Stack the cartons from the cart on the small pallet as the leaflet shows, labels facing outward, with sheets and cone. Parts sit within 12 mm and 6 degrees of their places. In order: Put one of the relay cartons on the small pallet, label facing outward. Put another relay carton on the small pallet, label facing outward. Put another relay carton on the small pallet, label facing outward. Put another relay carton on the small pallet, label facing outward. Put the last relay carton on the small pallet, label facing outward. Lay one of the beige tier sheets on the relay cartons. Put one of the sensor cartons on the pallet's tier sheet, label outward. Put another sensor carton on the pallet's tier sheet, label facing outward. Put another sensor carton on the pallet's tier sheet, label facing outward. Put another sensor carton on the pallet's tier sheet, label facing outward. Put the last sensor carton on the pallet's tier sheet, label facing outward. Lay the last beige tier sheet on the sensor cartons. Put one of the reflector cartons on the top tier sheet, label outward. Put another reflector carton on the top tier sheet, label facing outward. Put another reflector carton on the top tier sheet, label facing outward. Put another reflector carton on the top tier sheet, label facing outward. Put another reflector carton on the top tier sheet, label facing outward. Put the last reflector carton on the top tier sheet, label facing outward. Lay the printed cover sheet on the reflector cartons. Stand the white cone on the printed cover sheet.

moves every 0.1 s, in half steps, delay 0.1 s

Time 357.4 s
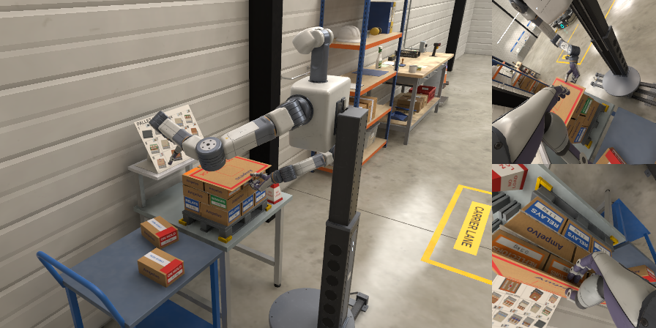C524 R506730711418487556480598493016t515531624i524562625m506562625r490539563l478539558e614700729 L433679651493599510410498456096t515528614i521379614m504378615r487378612l472382591e467642582

R521494485498500492500
R510490495499500483500r500501501l501500501
R502486501497500475500r500501501
R499482502496502469500r500501501e483506490
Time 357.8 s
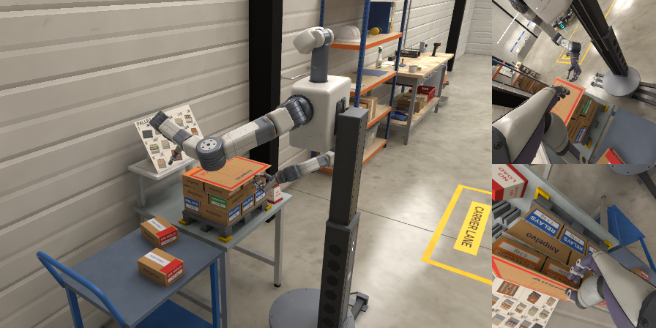C524 R511730708418492556486599492016t515531624i524562625m506562625r490539564l478539559e617699727 L434679651493599510410498456096t515528614i521379614m504378615r487378612l472382591e467642582

R498480499497502467500r500500501e475508487
R498480499500502469500r500500501
R496484502500500477500
R489492507499500486500
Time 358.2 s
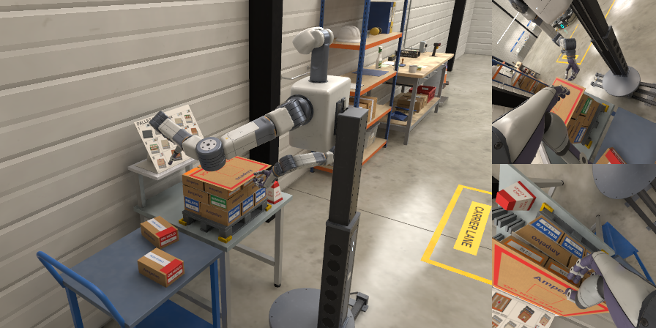C524 R511727708418511557507599490016t515531624i524562625m506562625r490540566l479539560e613701725 L434679651493599510410498456096t515528614i521379614m504378615r487378612l472382591e467642582

R480496514500502493500
R474498519
R470500522
R470500522
